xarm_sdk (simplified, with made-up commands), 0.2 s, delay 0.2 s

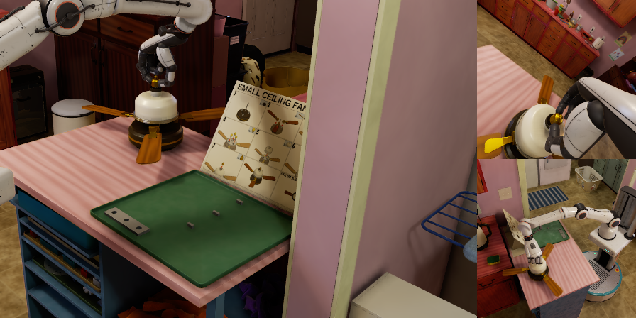R 743 -164 191, 0 0 -100, 28 96 0, 10, tips 24 43 155, 25 89 157, 9 62 105, -14 58 93, -30 56 85. Base. Camera -763 -1047 765, 84 33 -42, 39 -92 6
arm.set_servo_cartesian([743.0, -164.2, 190.8, -179.8, 0.0, 164.0])
arm.set_gripper_position(65)
arm.move_thumb(24.4, 43.4, 154.6)
arm.move_index(24.9, 88.5, 156.7)
arm.move_middle(8.6, 61.6, 104.7)
arm.move_ring(-13.9, 57.6, 93.3)
arm.move_little(-30.1, 55.7, 84.6)
base.move(0.0, 0.0, 0.0)

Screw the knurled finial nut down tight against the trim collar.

arm.set_servo_cartesian([742.0, -165.6, 191.0, -180.0, 0.0, 138.2])
arm.set_gripper_position(0)
arm.move_thumb(25.1, 49.0, 152.3)
arm.move_index(26.3, 81.5, 154.0)
arm.move_middle(8.7, 61.8, 96.6)
arm.move_ring(-13.8, 57.5, 86.2)
arm.move_little(-29.1, 56.7, 78.4)
